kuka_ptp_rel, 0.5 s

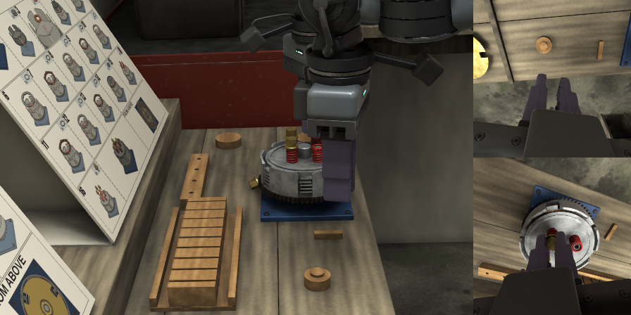R joints -3 -9 -40 82 68 -80 123, 323 -19 107, 0 0 -100, -49 87 0, 12. L joints -18 3 -5 106 -22 -87 13, 310 198 119, 0 0 -100, -26 -96 0, 17. Torso joints 787. Base. Camera 374 922 468, 6 -92 -40, -100 -4 -5

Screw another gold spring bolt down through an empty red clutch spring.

R: PTP_REL {A1 0.18, A2 0.14, A3 -0.29, A4 -0.12, A5 0.17, A6 -0.12, A7 -0.12}
R: GRIP(26.7)
